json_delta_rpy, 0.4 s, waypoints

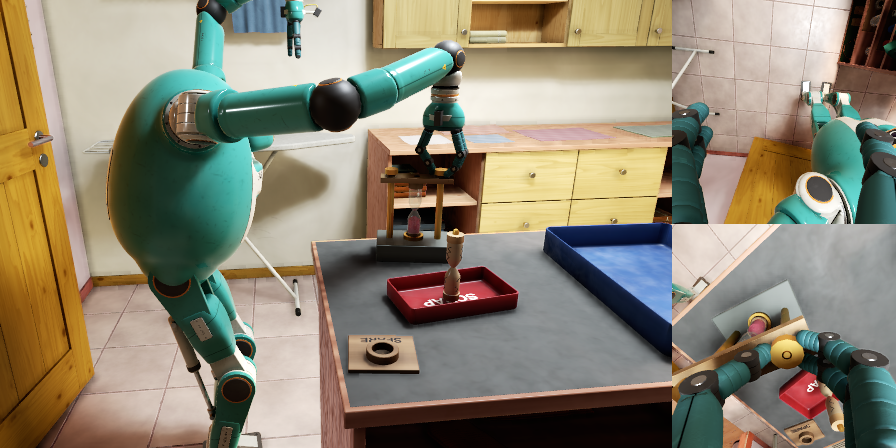R 544 -304 1068, 0 0 -100, 80 -60 1, 19, tips 0 -18 145, 12 19 146, -12 19 146. L 290 331 1297, 0 0 -100, 0 -100 0, 126, tips 0 75 145, 12 -74 147, -12 -74 147. Base. Camera 127 -1403 1355, 15 93 -34, 99 -16 -1

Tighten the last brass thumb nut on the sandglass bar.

{"right": {"position": {"x": 0.1, "y": 1.0, "z": 0.9}, "rotation": {"roll": 0.0, "pitch": 0.0, "yaw": -26.2}, "grip": 0.04, "thumb": {"thumb_x": 0.0, "thumb_y": 12.2, "thumb_z": -5.0}, "index": {"index_x": 0.0, "index_y": -11.5, "index_z": -3.7}, "middle": {"middle_x": 0.0, "middle_y": -10.0, "middle_z": -4.1}}, "left": {"position": {"x": -0.6, "y": 0.5, "z": 0.3}}}
